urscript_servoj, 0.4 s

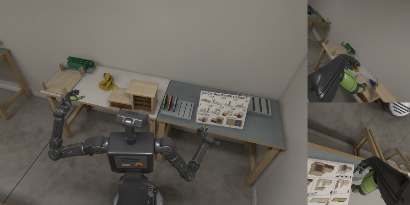R joints -15 29 56 114 -115 79 2, 370 -559 126, 96 -27 -6, 6 42 -91, 42, tips 15 14 125, 24 73 126, 6 70 126, -10 41 66, -22 39 60. L joints -7 69 62 123 83 -69 90, 398 407 460, 67 -69 -26, -72 -70 -2, 60, tips 15 -10 124, 21 -85 126, 4 -84 126, -13 -85 122, -28 -87 109. Torso joints 460. Base. Camera -720 -139 1528, 70 0 -71, 2 -100 1
servoj([-0.2650, 0.5119, 0.9770, 1.9969, -2.0103, 1.3761, 0.0318]) # right
rq_move(142) # right
set_thumb([0.015, 0.014, 0.125]) # right
set_index([0.024, 0.073, 0.126]) # right
set_middle([0.006, 0.070, 0.126]) # right
set_ring([-0.010, 0.041, 0.066]) # right
set_little([-0.022, 0.039, 0.060]) # right
servoj([-0.1292, 1.2040, 1.0869, 2.1393, 1.4534, -1.2104, 1.5721]) # left
rq_move(97) # left
set_thumb([0.015, -0.010, 0.124]) # left
set_index([0.021, -0.085, 0.126]) # left
set_middle([0.004, -0.084, 0.126]) # left
set_ring([-0.013, -0.085, 0.122]) # left
set_little([-0.028, -0.087, 0.109]) # left
set_torso([0.460])
set_base([0.000, 0.000, 0.0000])

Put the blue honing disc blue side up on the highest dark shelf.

servoj([-0.0491, 0.5731, 0.7758, 2.0261, -2.0010, 1.4797, 0.4388]) # right
rq_move(179) # right
set_thumb([0.015, 0.023, 0.125]) # right
set_index([0.024, 0.069, 0.126]) # right
set_middle([0.006, 0.069, 0.126]) # right
set_ring([-0.010, 0.040, 0.066]) # right
set_little([-0.021, 0.039, 0.060]) # right
rq_move(96) # left
set_middle([0.004, -0.085, 0.126]) # left
